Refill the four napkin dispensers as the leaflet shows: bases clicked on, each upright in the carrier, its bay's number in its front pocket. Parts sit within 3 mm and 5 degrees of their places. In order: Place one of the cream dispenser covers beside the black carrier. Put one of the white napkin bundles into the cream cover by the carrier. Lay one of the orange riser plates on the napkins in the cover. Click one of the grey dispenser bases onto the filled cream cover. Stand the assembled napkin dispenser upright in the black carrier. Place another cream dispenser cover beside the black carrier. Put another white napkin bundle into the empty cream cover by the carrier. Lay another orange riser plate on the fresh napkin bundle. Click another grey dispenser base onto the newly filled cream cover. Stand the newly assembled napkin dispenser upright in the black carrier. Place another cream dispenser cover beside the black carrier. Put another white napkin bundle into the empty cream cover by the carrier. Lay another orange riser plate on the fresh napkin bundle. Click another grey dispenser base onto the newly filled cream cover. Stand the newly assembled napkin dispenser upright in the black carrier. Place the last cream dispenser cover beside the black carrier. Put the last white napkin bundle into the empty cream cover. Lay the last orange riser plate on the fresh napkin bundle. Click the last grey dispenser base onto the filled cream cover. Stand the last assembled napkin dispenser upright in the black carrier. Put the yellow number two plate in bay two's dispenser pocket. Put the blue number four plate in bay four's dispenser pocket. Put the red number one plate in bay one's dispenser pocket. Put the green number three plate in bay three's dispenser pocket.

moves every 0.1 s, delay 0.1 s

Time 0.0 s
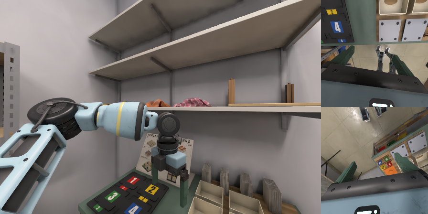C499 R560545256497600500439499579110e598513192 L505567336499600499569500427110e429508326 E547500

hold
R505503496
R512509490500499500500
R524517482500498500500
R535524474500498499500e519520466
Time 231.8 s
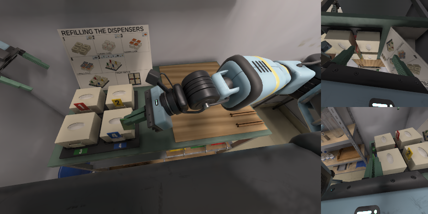C555 R471571288411545490488498599003e596546304 L381572339557582506503491600110e371534261 E492555

R435491493500500502500e431507512
R435491492500500502500e432506506
R435493492500501502500e434505501
R441502493501501502500e442509496
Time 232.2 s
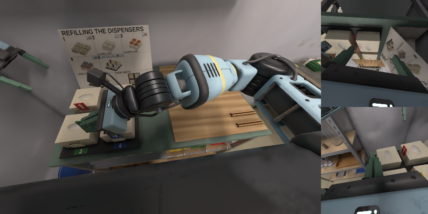C555 R444567285410543490488498599003e567549311 L381572339557582506503491600110e371534261 E492555

R451514494501501502500e453515492
R467531497
R481542499
R492540501
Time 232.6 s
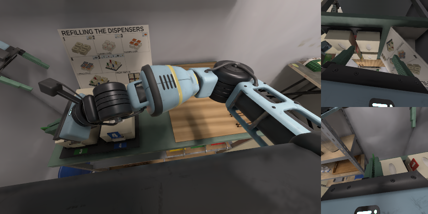C555 R423572283409541491489497599003e547555308 L381572339557582506503491599110e371534261 E492555

R498528500500500500500
R500515500
hold
hold
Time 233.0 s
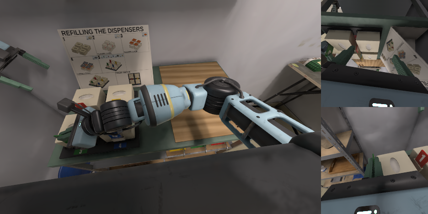C555 R421585283409540491489497599003e546564306 L381572339557582506503491600110e371534261 E492555

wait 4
R500501501
R500501502
R500502502
R500504502
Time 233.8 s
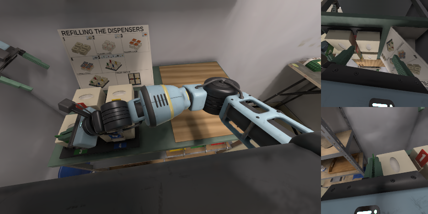C555 R421585283409541491489497599003e546564306 L381572339557582506503491600110e371534261 E492555

R500506501e499500500
R501505501501501498500
R502502501501500497500
R500502501501500496500
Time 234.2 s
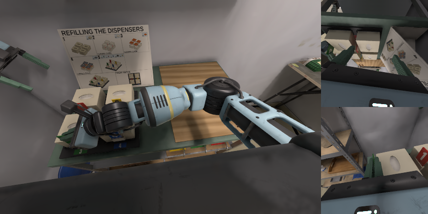C555 R421587283409541491489498599003e546564306 L381572339557582506503491600110e371534261 E492555

R498504501501500494500
R496505500501500492500
R496505500501500492500
R496505500500500494500
